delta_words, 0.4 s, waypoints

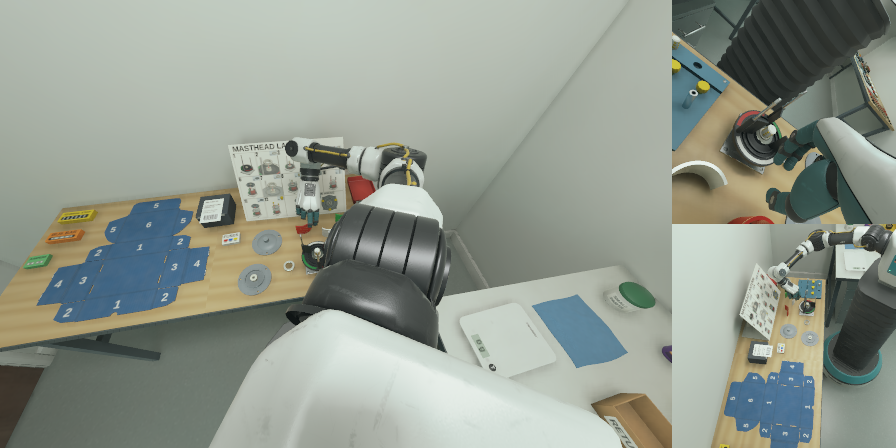R -84 623 475, -13 99 -7, 6 -6 -100, 27, tips 15 26 125, 23 66 126, 6 68 126, -10 41 66, -22 39 59. Base. Head -69 54. Camera 1553, 0 81 59, 100 0 0

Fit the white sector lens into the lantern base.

R right 71 down 34 away 9 tipnear 1 ccw 17 tipleft 4 close 8t500504500i501499500m500497500r499500500l500499499 B500500500 E504497
